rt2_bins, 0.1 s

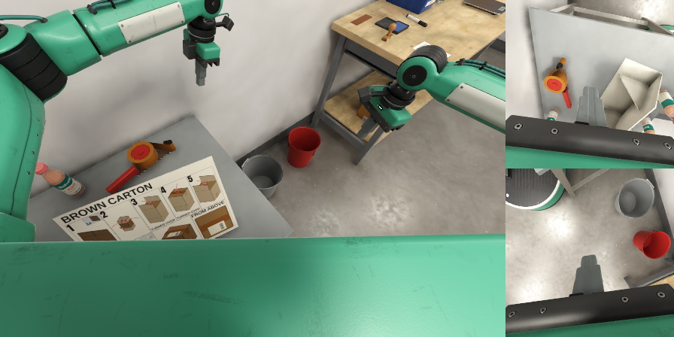R 519 -332 300, 0 14 -99, 94 32 5, 0. L 677 139 366, -10 22 -97, -81 -59 -5, 0. Base. Head -1 59. Camera 125 -9 783, 51 0 -86, -2 -100 -1

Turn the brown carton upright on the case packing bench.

0 128 129 128 128 128 128 255 128 129 128 128 128 128 255 125 134 137 128 128
